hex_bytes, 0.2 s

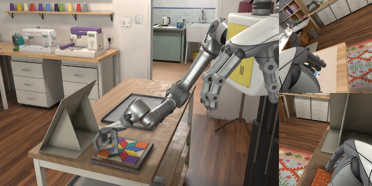R -150 620 961, -19 87 -46, -93 0 38, 26, tips 15 20 122, 17 77 124, 6 48 70, -11 45 62. L 179 170 441, 0 100 0, 99 0 14, 104, tips 9 10 133, 25 -112 135, 7 -113 135, -11 -113 131. Base. Camera 651, 0 35 94, 100 0 0

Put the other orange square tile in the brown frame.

800800800800800800BE97FA7B580A7FB838810800800800800800800800800800800800800000800800800800800800800800800800800800800800800
